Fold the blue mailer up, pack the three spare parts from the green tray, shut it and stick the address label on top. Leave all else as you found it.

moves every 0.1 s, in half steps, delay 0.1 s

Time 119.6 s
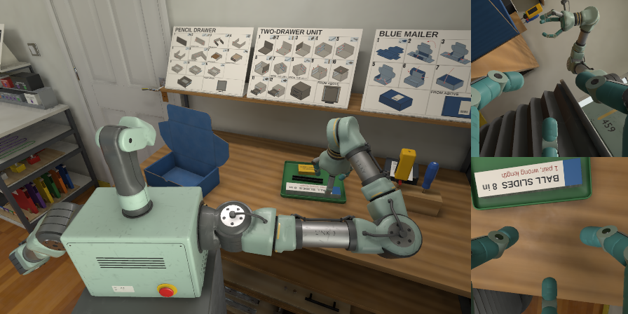C532 R575640435507594534565522427070t500457646i537521646m463521647e586623358 L433660439598484491484401504060t500538646i533481647m467481646e321682400

R569516463513544510500e488534449
R566516466512542512500
R559516469512542512500
R556514472511542514500
R553514475511542514500
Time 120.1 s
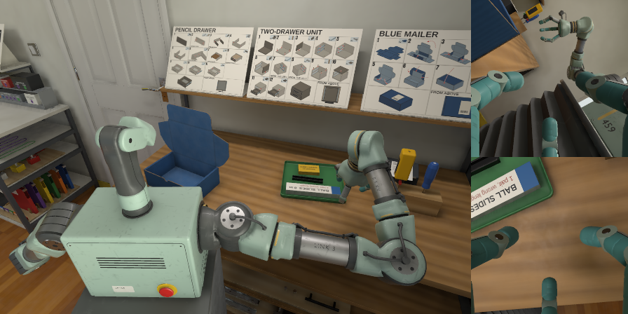C532 R589643429510591540540533414070t500457646i537521646m463521647e583629347 L433660439598484491484401504060t500538646i533481647m467481646e322682400

R549514478511542514500
R544514480511540516500
R540512483509540515500
R537512486509540515500
R535512489509540515500e495522496
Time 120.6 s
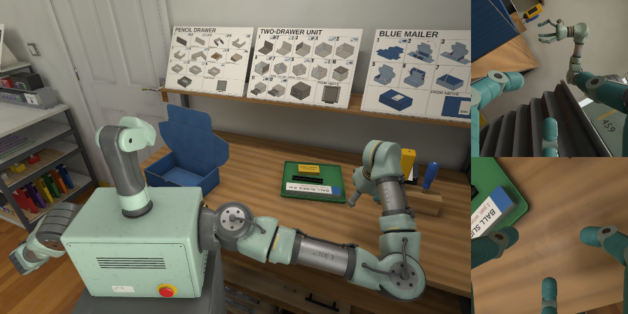C532 R598647425512589543512542410070t500457646i537521646m463521647e581633342 L433660439598484491484401504060t500538646i533481647m467481646e322682400

R533512490511540516500
R527512492510538517500
R525512493510538517500
R522510494508536517500
R521510498508538517500
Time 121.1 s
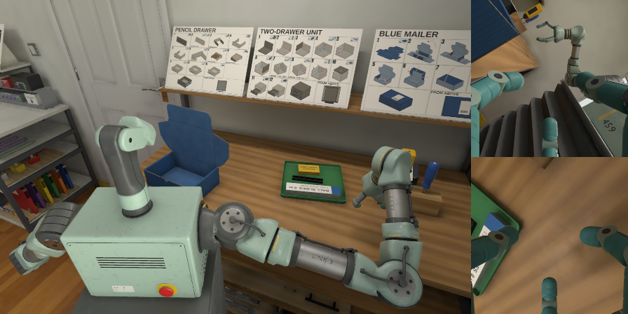C532 R605650423514588545484547413070t500457646i537521646m463521647e580637341 L433660439598484491484401504060t500538646i533481647m467481646e322682400

R520508500508536517500
R517510501507536518500e500516509
R516508503507536518500e501516512
R514508504507536518500e501514512
R511508505507536518500e501512512
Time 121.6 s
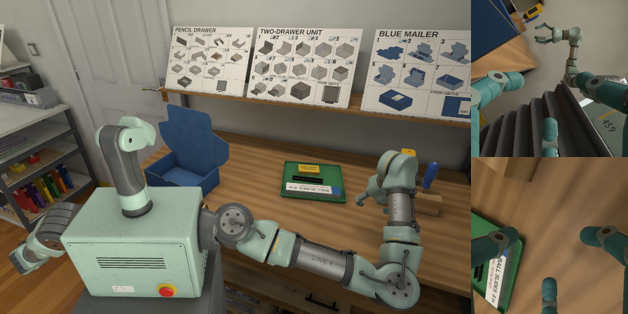C532 R609652423515588546458548423070t500457646i537521646m463521647e580640341 L433660439598484491484401504060t500538646i533481647m467481646e322682400

R510508507507536518500e501510512
R508508506507534518500e501514513
R508506508505534518500
R508506508505534518500
R507506510505534518500
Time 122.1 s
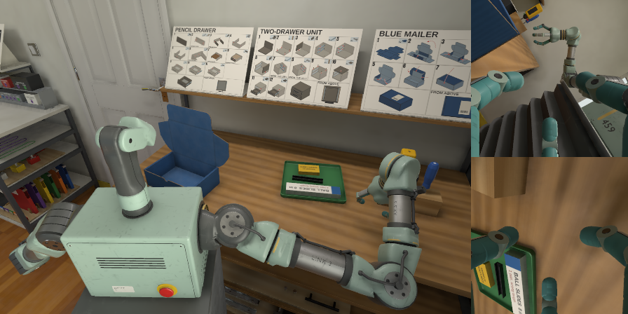C532 R611654425515587547436544438070t500457646i537521646m463521647e580642344 L433660439598484491484401504060t500538646i533481647m467481646e321682400

R507506510505534518500
R507504510505534518500
R501504513504534515500
R495504517502534514500
R484504526500536511500
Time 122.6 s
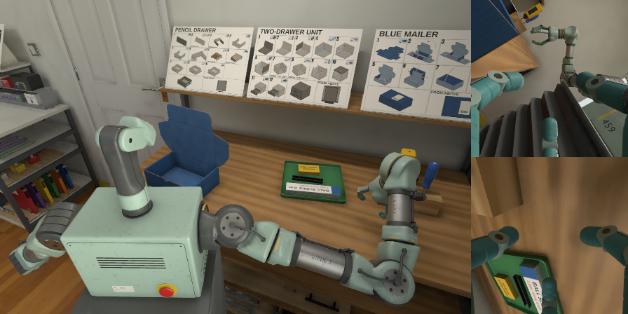C532 R613656427515587546418537456070t500457646i537521646m463521647e581643346 L433660439598484491484401504060t500538646i533481647m467481646e322682400

R472502534497536507500
R459502543492536503500
R448502549488536501500
R437504559484538497500
R427504566483538495500
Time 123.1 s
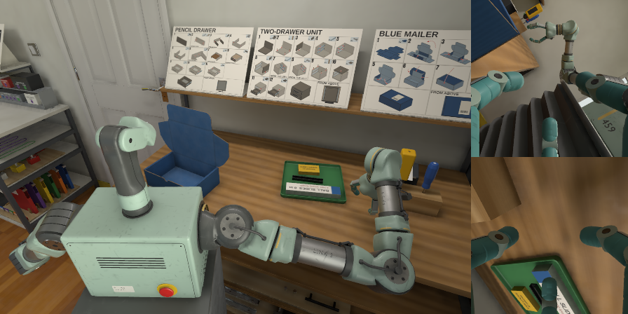C532 R608657433521589539409532476070t500457646i537521646m463521647e583640351 L433660439598484491484401504060t500538646i533481647m467481646e322682400

R418502573481540489500
R409502578480540487500
R403502582479540484500
R397502586478540481500
R392502590478540480500
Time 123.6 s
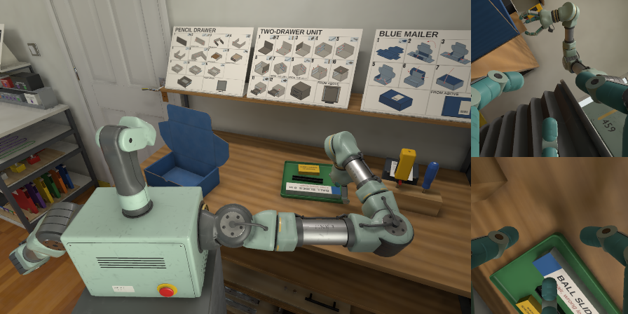C532 R594658447534592520407536495070t500457646i537521646m463521647e586625369 L433660439598484491484401504060t500538646i533481647m467481646e322682400

R390502591477540477500e452394693
R386502594480538476500e429406700
R391502589480536476500e411418692
R418500567487526481500e424444643
R451498537
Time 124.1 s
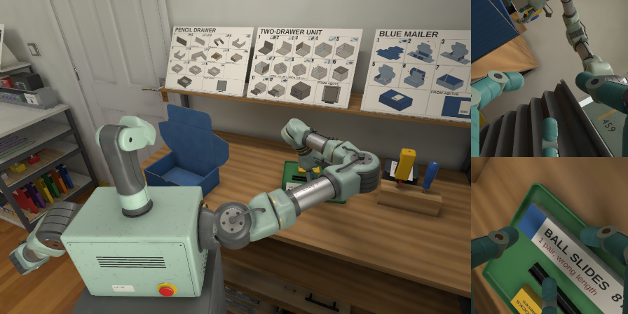C532 R574659465550587496414550512070t500457646i537521646m463521647e578605405 L433660439598484491484401504060t500538646i533481647m467481646e322682400

hold
hold
hold
hold
hold
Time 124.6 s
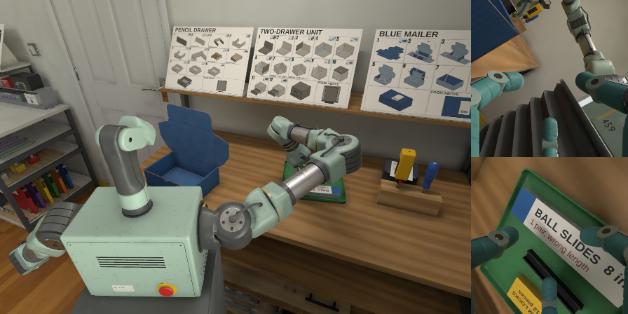C532 R568659469553584489418554516070t500457646i537521646m463521647e572601415 L433660439598484491484401504060t500538646i533481647m467481646e321682400

hold
hold
R501498498
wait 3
R519520491
R536542488
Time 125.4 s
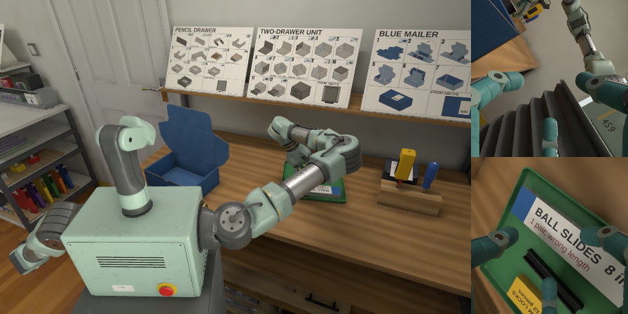C532 R568660470553584489418554516070t500457646i537521646m463521647e572601415 L433660439598484491484401504060t500538646i533481647m467481646e321682400

R539554486
R526550492
R511532500
R503518508
R501510512
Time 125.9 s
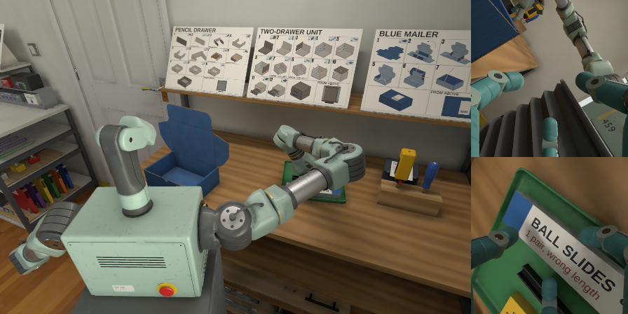C532 R574668468553584489418554516070t500457646i537521646m463521647e575606413 L433660439598484491484401504060t500538646i533481647m467481646e321682400

R500512509
R500520504
R499524502
R500520500
Ri497501500
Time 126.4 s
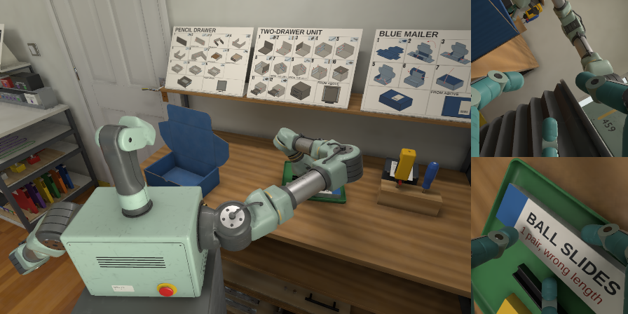C532 R574672470553584489418554516071t500457646i539521646m463521647e574608415 L433660439598484491484401504060t500538646i533481647m467481646e321682400

hold
hold
R501502498t500504500i499502500m504499500
R501504498t500512500m511495500
R499504497t500512500
R499504497t500512500m511494500
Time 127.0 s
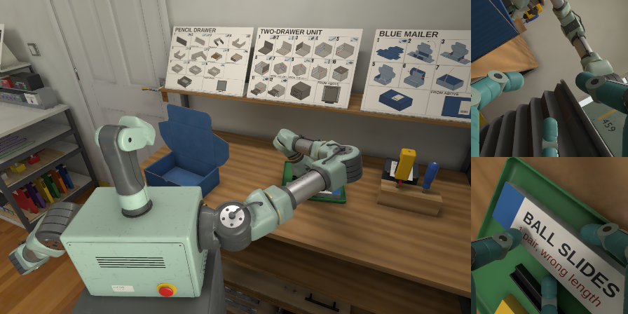C532 R574673470553584489417554516061t500464647i539520646m469518647e574609415 L433660439598483491484401504060t500538646i533481647m467481646e321682400

R496504498t500503500i497501500m501499500
R495504498t500502499i491498499m504497498
Rt500507496i482493496m511493494
Rt500515493i475489492m520488489
R498498499t500514494i476490493m520490490
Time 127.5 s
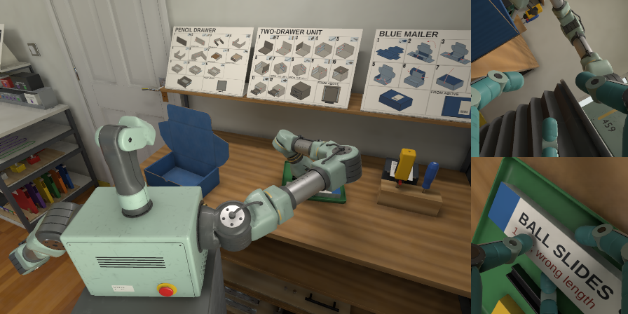C532 R573674470553584489417554516045t500474644i534516645m475512645e574609415 L433660439598483491484401504060t500538646i533481647m467481646e321682400

Rt500508497i478492493
Rt500503499
hold
hold
Rm521494491
hold
hold
Ri478494493
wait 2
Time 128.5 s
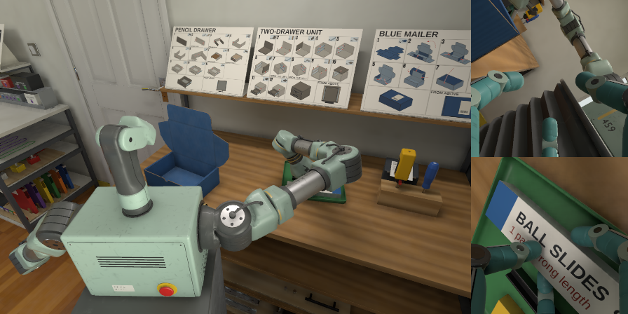C532 R573674470553584489418555516037t500482641i533513645m475509644e574610415 L433660439598484491484401504060t500538646i533481647m467481646e321682400

R496472498t500502500
R496450498
R494430499
R490420498m522496491
R486418496499498502500
R482418492499496502500
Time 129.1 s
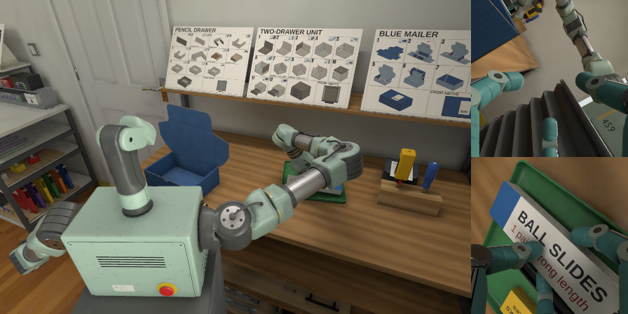C532 R573666470553584489418554516036t500483641i533513645m475508644e574605415 L433660439598484491484401504060t500538646i533481647m467481646e321682400

R473418488501492503500
R462416481501488503500
R452412475502482505500
R442410468502478505500m522497491e493444477
R432408461501474507500e491438472
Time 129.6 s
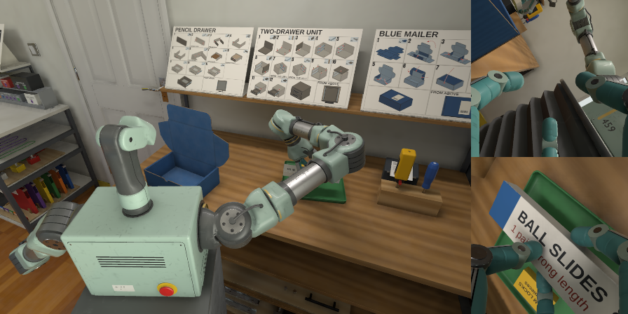C532 R568651468552585493416553512036t500483641i533513645m475508644e573597412 L433660439598484491484401504060t500538646i533481647m467481646e321682400

R424406455501470507500i477495493e489436471
R416406452501466507500
R411406450504462506500
R404406449504458506500i477494492m523497491
R399408447504454506500
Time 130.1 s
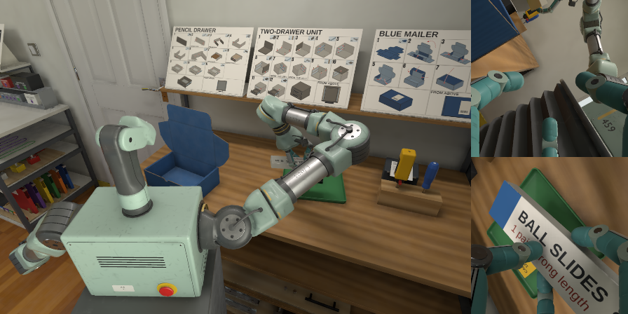C532 R553634461549587504413549495036t500484641i533514645m475508644e571586406 L433660439598483491484401504060t500538646i533481647m467481646e321682400

R394408447503452503500m523498491
R393412446503450503500
R392414448504450500500
R391418450504448500500t500499500
R390422452505448498500
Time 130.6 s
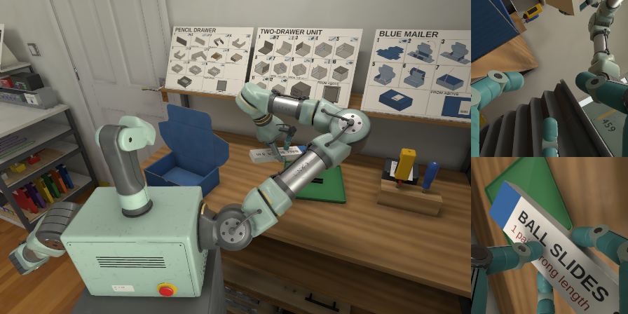C532 R533618452542588522417547470036t500484641i533514645m475509644e567576403 L433660439598483491484401504060t500538646i533481647m467481646e321682400

R389426455505446498500
R391430460506446496500m523498491
R393436466507446494500t500502499i479493493m520494491
R398442473506448492500
R402448479506450492500
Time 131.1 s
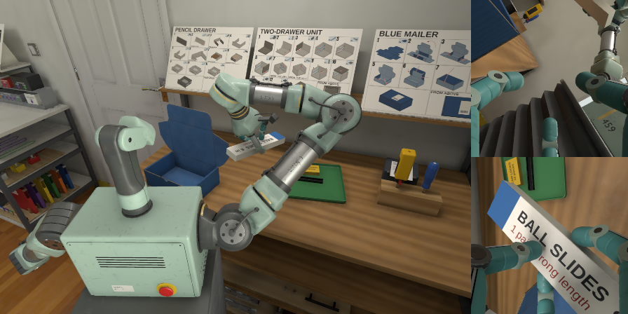C532 R512604445534586539434551445037t500483641i533514645m475509644e559565404 L433660439598483491484401504060t500538646i533481647m467481646e321682400

R408456486504452491500t500501500
R413464494504452491500m521496492
R420472504505454489500
R428480514504456491500
R436488522502458490500
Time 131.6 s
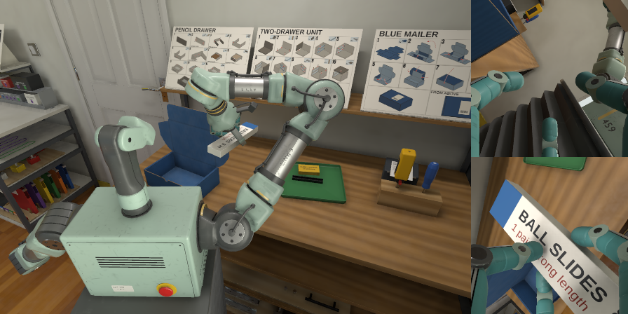C532 R494597444525582551458557429036t500484641i533514645m475508644e549558408 L433660439598483491484401504060t500538646i533481647m467481646e322682400

R440496528500460491500
R442502531500460491500m521497491
R441506535499460493500
R441512535499460493500
R440516537497460492500
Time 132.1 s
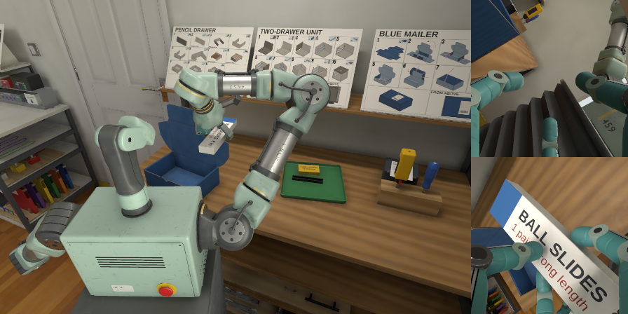C532 R482596450516581557482559421036t500484641i533514645m475508644e542557415 L433660439598483491484401504060t500538646i533481647m467481646e321682400

R441524540496460494500m522498491
R440528541496460494500i478493493
R438534542495460496500
R438538542495460496500
R437542544495458498500
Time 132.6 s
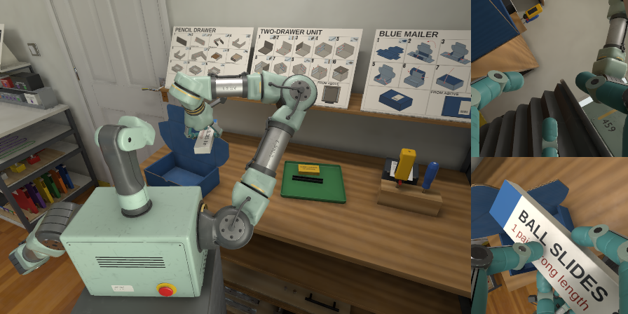C532 R470601458504582557507557418036t500484641i533514645m475508644e537561424 L433660439598483491484401504060t500538646i533481647m467481646e321682400

R436548546495458498500i478493492
R437552549496456500500
R437558549496456500500
R436562551495456502500
R435568552495456502500m522498491
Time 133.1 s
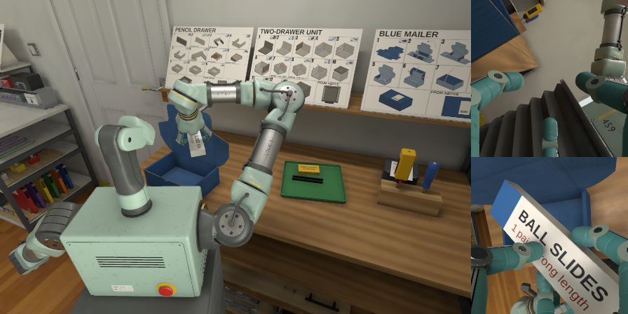C532 R457611467490584553530554421036t500484641i533514645m475508644e533569436 L432660439598483491484401504060t500538646i533481647m467481646e321682400

R436574555496456505500
R437578558496456505500
R437584559498454505500t500499500i477493492
R438590562497454507500
R437596564499454508500
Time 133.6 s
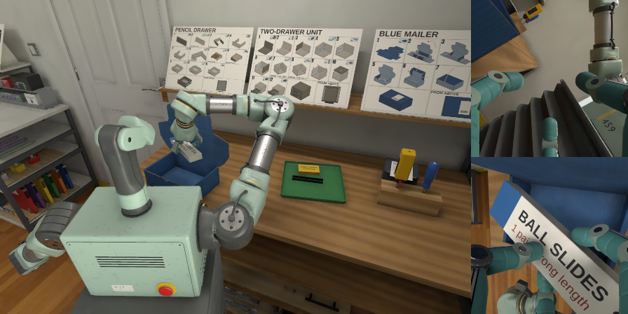C532 R445626479474586545551552431036t500484641i533514645m475508644e529584447 L432660439598483491484401504060t500538646i533481647m467481646e321682400

R440594561498456510500m522498491
R456570544500468509500i477494492
R476540524
hold
R500498500502498501500
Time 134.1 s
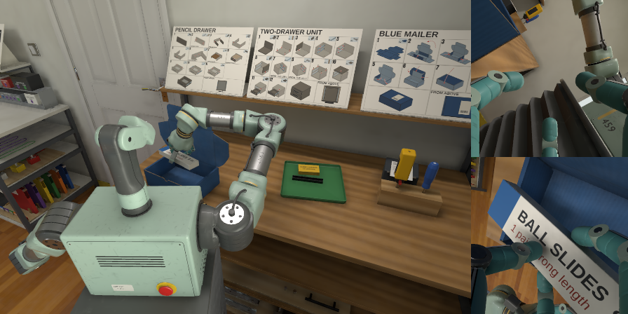C532 R434642489459584535564554445036t500483641i533514645m475508644e526601455 L432660440598483491484401505060t500538646i533481647m467481646e321682400

Rt500501500i478493493m520494492
hold
R503502499
R503534499t500501499m520496491
R504570500i479493493
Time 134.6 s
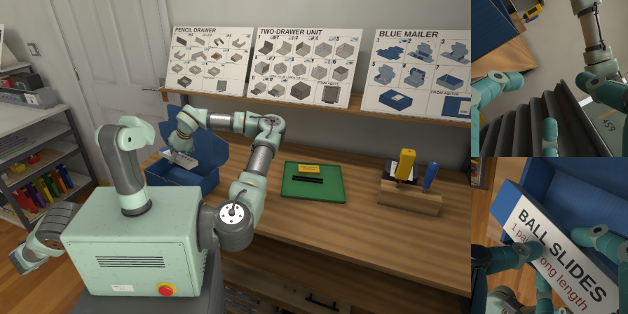C532 R433643490458584535565554446036t500484641i533514645m475507644e526601455 L432660439598483491484401504060t500538646i533481647m467481646e321682400

R505596502m521497491
R507602503
R505596502
R504586500m521498492
R503574499
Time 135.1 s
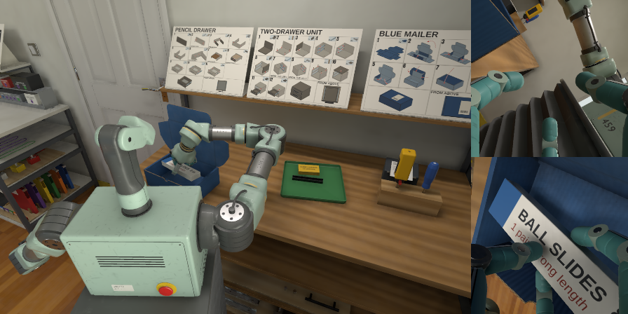C532 R434659491458584535565554446036t500484640i533513645m475507644e527612456 L432660439598483491484401505060t500538646i533481647m467481646e321682400

R502562496
R502546496m521498491
R502532496
hold
hold
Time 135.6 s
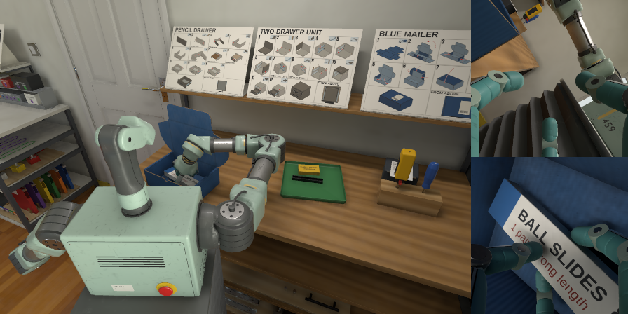C532 R434672491458584535565554446036t500484640i533513645m475507644e528620457 L432660439598483491484401504060t500538646i533481647m467481646e321682400

R501498498
hold
hold
Rm521498491
hold
R503498497
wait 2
R503496497
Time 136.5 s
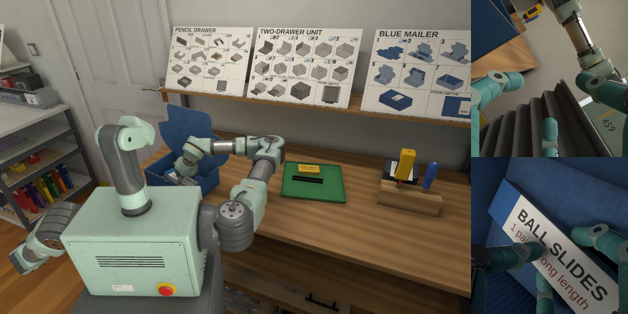C532 R434673491458584535565554446036t500484640i533513645m475507644e528621457 L432660439598483491484401504060t500538646i533481647m467481646e321682400

Ri478493492m521498491
hold
Rt500500501
R503498497i483494495m515495494
Rt500500501i494498499m506500498
Rt500499500i501500500m499500500
R501496498t500498500i502501500m498501500
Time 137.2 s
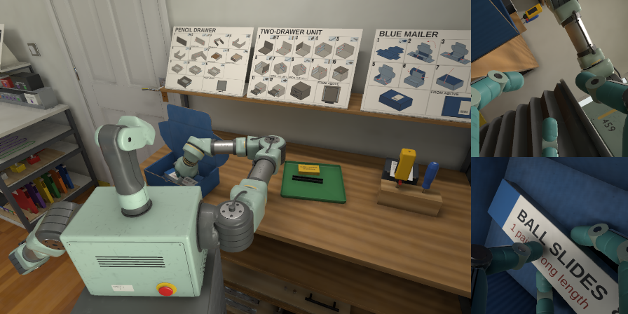C532 R434673491458584535564554446036t500484641i534513646m475507645e528622457 L432660439598483491484401504060t500538646i533481647m467481646e321682400

Rt500496500i502502500m498501500
Rt500495500i503502500m497502500
Rt500482504i508508501m490510501
Rt500480504i506508500m491511501
Rt500482504i502506500
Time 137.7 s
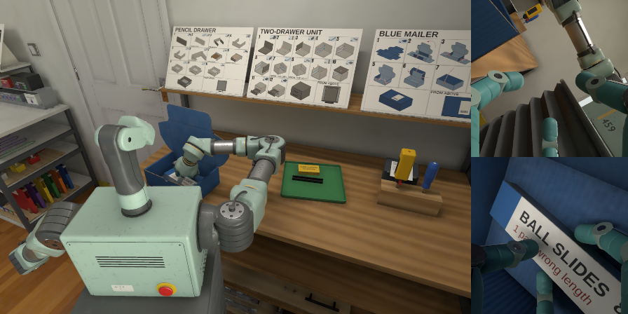C532 R434673491458584535565554446048t500477642i538516646m470511645e528621457 L432660439598483491484401504060t500538646i533481647m467481646e321682400

Rt500490502i498502500m497505501
Ri497501501
Rt500498501i497501501
Rt500499501i497502501m499501500
Ri497502500
Rt500499500
Ri497503500m500501500
hold
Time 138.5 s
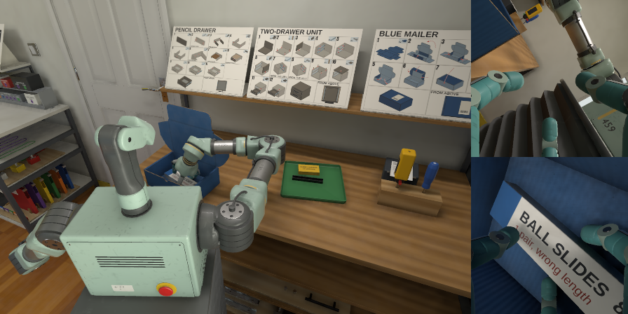C532 R434673491459584535565554446070t500457646i538521647m463521647e528621457 L432660439598483491484401504060t500538646i533481647m467481646e321682400

R502494496t500504500i495499500m504499500
R502470496t500512500i489495500m511495500
R502440496t500512500i489494500m510494500
R499408497t500500499i498498499m501499499
R498392495t500501499i492495497m505497498
R497384492t500516495i480488492m519489492e494422493
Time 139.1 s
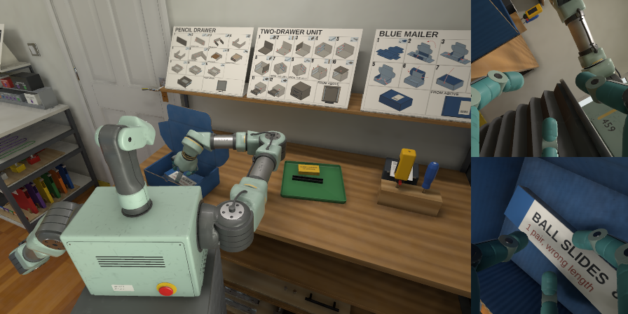C532 R434665490459584535565554446053t500465646i530517647m471517646e528617456 L432660439598483491484401504060t500538646i533481647m467481646e321682400

R496386489t500523493i474485489m526485489
R496398489t500501501i501501502m499501502
R498416490500498500500t500491504
R507440488501496498500
R519460487504492495500
